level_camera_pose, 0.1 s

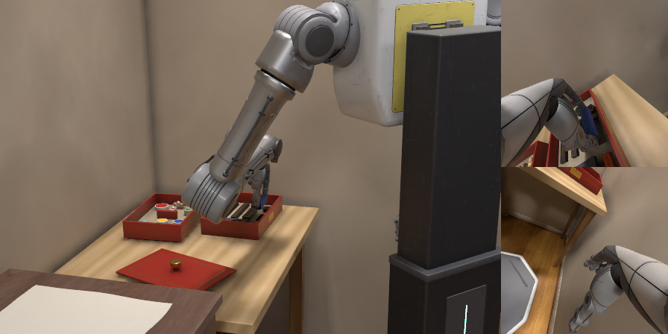R 455 753 1793, 11 99 -8, -76 13 63, 104, tips 9 -10 133, 25 112 135, 7 113 135, -11 113 131. L 18 641 1847, 3 100 8, -26 8 -96, 38, tips 12 -12 134, 17 -86 135, 7 -49 68, -11 -46 60. Base. Camera 1519, -1 29 96, 100 2 0
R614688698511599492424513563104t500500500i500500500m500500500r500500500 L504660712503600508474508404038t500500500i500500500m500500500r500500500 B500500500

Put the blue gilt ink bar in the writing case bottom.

L505662712503600508474509404023t500488499i501512499r500501501
